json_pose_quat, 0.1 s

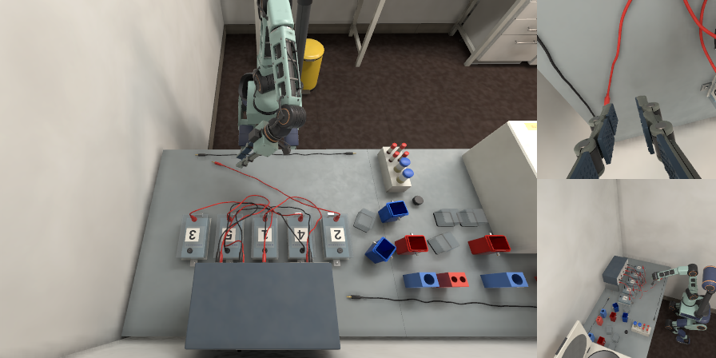R 429 -98 113, 4 -60 -80, 100 3 3, 27. Base. Camera 887 5 889, -44 0 -90, 0 100 0
{"arm": {"position": [0.429, -0.098, 0.113], "rotation": [0.236, 0.665, 0.677, -0.210], "gripper": 0.027}, "base": [0.000, 0.000, 0.000]}

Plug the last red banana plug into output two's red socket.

{"arm": {"position": [0.406, -0.155, 0.101], "rotation": [0.207, 0.721, 0.619, -0.231]}}
